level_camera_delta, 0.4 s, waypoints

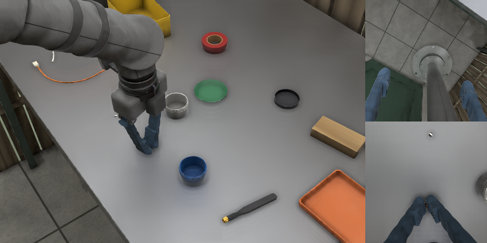R -89 701 587, 1 100 0, 61 0 80, 3. L -399 429 366, 0 100 0, 84 0 -54, 124. Camera 713, -2 74 68, 100 3 0

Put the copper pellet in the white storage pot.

R487506507500481500501 L500500501
